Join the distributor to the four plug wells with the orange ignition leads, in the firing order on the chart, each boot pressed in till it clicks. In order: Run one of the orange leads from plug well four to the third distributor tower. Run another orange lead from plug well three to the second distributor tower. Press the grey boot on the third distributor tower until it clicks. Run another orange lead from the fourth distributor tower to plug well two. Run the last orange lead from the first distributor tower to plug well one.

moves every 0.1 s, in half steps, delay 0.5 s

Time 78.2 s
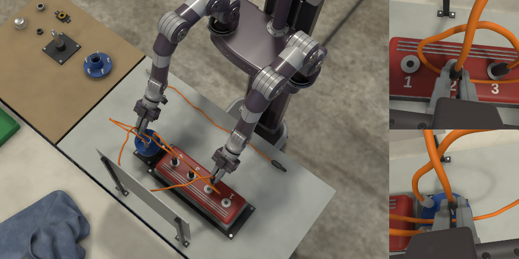C566 R439921434462573443418501557011e480814486 L516923383458576451428504569015e558814430

R501508502 L501512502
R501508502 L501514502
R501508502 L501514502
R501510502 L501518502
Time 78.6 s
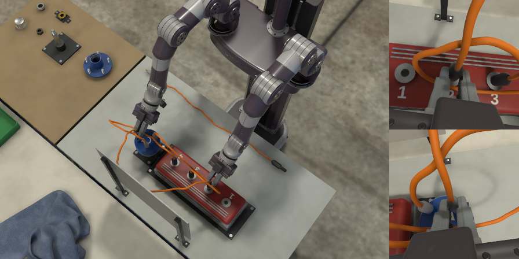C566 R438924432461573444418501557014e480818484 L512925378456576452428501569017e557818427

hold
hold
hold
L499498498498500501500
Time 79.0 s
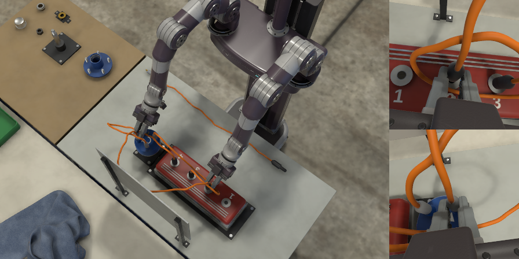C566 R437926431461572443418501557016e479820484 L511928378455575452428501569020e557820427

R504504502 L499500498
R502510503 L498508497
R503518505 L499518496
R503524505 L499528496
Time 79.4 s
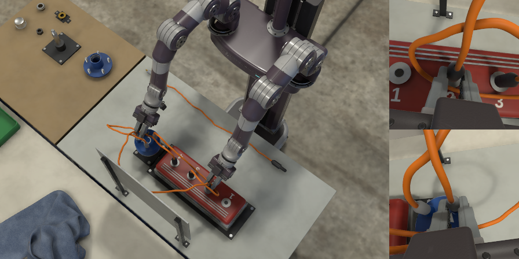C566 R437927431461572443418501557016e479821484 L512930378455576453428500569021e556822426

R503528505 L501536497
R502528503 L501546497
R502524503 L501544497
L501546497
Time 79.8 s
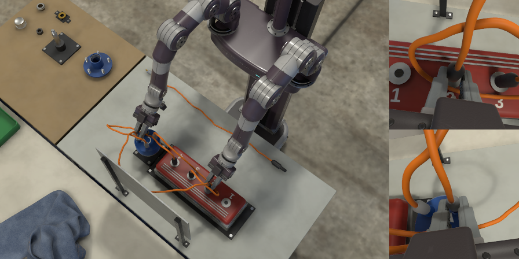C566 R437928431461571442418501557017e479822483 L511930378455575453428500569021e556822426

R504522502 L501546497
hold
R502520503
R502512503 L501522497
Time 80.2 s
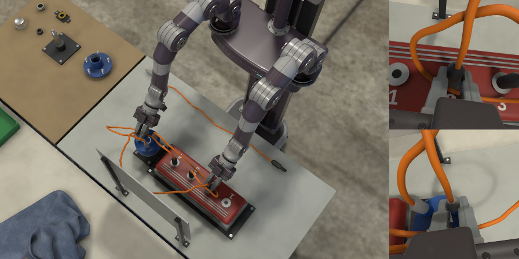C566 R437929431460570441418501557017e478825483 L511932378452572450428500569022e556826425

R502504503 L501514497
R502498503 L501510497
R503496505 L501506497
R503494505 L499504496503500498500
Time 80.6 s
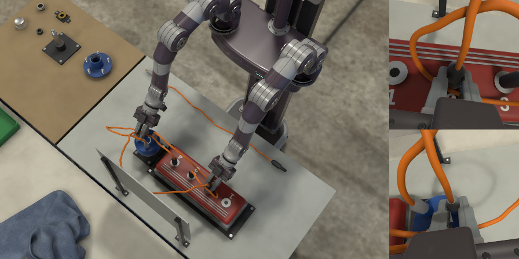C566 R437929431460570441418501557017e478825483 L511934378452573450428500569021e555828425

hold
hold
L499504496502500499510
L499504496502500499509
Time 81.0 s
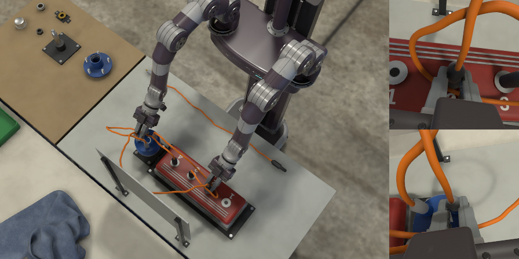C566 R437929431461572442418501557017e478824483 L511934378454574452428500569021e556827425

hold
L499486503
L497476502497500502500
L498482501
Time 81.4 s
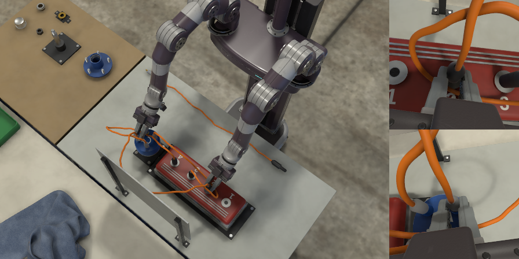C566 R437929431461572443418501557017e478823483 L511934378454575452428500570026e556826425

L501492502
hold
hold
L502498503500500500470
